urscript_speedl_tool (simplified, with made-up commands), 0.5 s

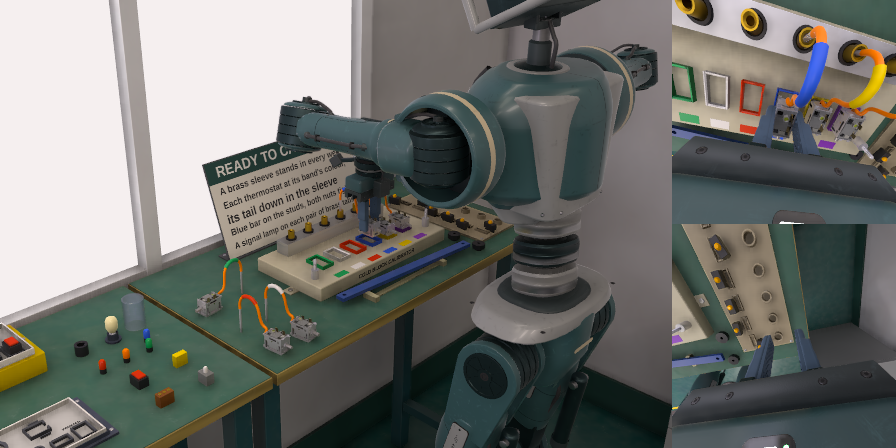R 371 722 1895, 0 100 1, 70 -1 71, 31. L 73 779 1692, 0 100 0, 69 0 72, 24. Base. Camera 849, 0 42 91, 100 0 0

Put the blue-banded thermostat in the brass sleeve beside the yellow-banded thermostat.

right: speedl(in_tool([0.000, 0.000, 0.000, 0.00, 0.00, 0.00]), a=5)
right: rq_move(184)
left: speedl(in_tool([0.000, 0.000, 0.025, 0.00, 0.00, 0.00]), a=5)
left: rq_move(220)
set_base([0.000, 0.000, 0.000])
